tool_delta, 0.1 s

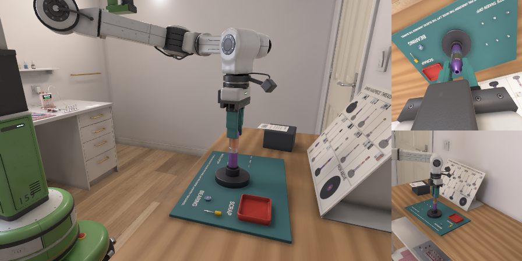R 105 187 588, 0 100 0, 50 0 86, 25. Base. Camera 340, 0 29 96, 100 0 0

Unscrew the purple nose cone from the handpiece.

R500500499500500496475 B500500500
